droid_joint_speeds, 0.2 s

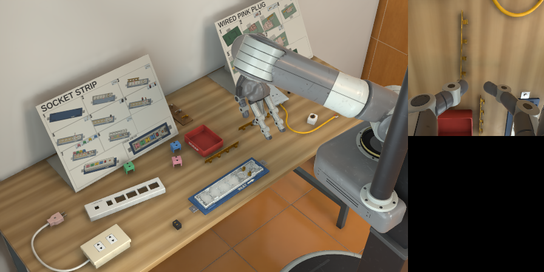R joints -56 63 -64 113 52 68 115, 542 58 79, -2 0 -100, -100 -3 2, 25, tips 0 -25 176, 30 124 157, 0 23 178, -30 124 157. Torso joints 812. Base. Camera -527 1008 1318, 60 -42 -68, -58 -82 0

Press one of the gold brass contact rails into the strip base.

[0.19, 0.03, 0.01, -0.12, -0.06, 0.05, -0.04, 0.83, 0.000, 0.000, 0.000, 0.000, 0.000, 0.000, 0.000, 0.000, 0.000, 0.000, 0.000, 0.000, 0.000, 0.000, 0.000, 0.00]
